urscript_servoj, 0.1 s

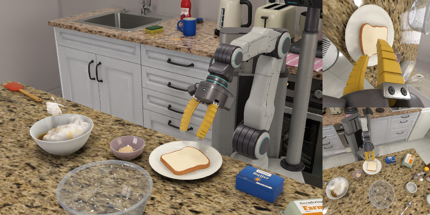R joints 35 -23 116 48 -90, 322 -180 71, 52 -36 -78, 65 -44 63, 43. Torso joints 230. Camera 1307 -122 601, -90 -14 -41, -14 99 -2
servoj([0.6031, -0.3974, 2.0289, 0.8330, -1.5781])
rq_move(146)
set_torso([0.230])

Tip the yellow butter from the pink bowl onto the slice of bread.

servoj([0.7126, -0.2777, 1.8244, 1.0106, -1.5788])
rq_move(163)
